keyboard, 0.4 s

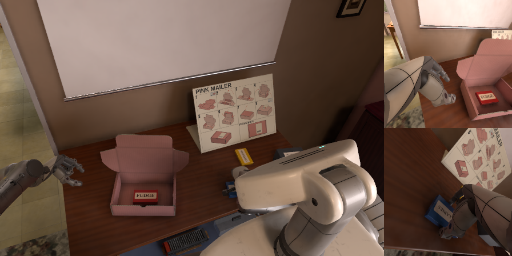R 254 969 688, 23 97 6, -15 -2 99, 45, tips 12 9 134, 16 92 136, 7 47 80, -11 44 71. L -341 814 602, 63 77 11, 17 0 -98, 23, tips 14 -23 134, 17 -78 136, 7 -47 80, -11 -43 71. Base. Camera 1745, 4 68 73, 100 -6 0

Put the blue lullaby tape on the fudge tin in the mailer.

R> x16 thumb -1 9 0 index 1 -14 -1 middle 0 0 -4 ring 0 0 -2
